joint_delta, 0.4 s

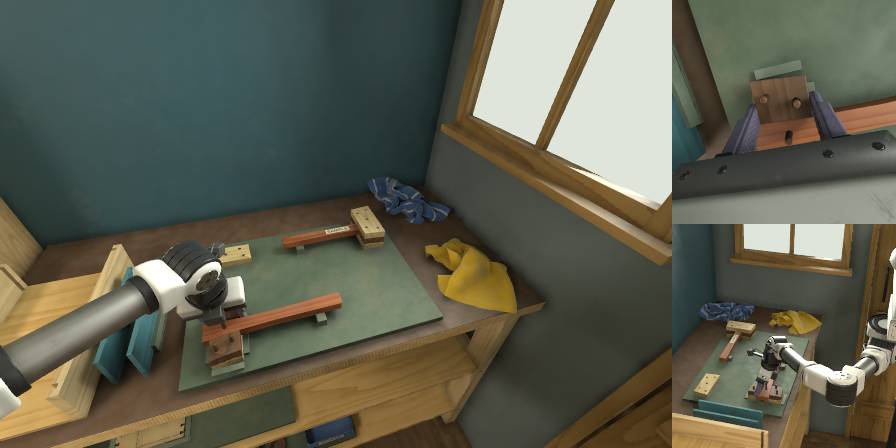R joints -76 99 94 127 100 71 -53, 685 83 60, 31 0 -95, -1 -100 0, 57. Torso joints 628. Base. Camera 253 -26 593, 76 -24 -61, -30 -95 0

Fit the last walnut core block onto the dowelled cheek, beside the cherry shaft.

R503497506498506497499490 B500500500
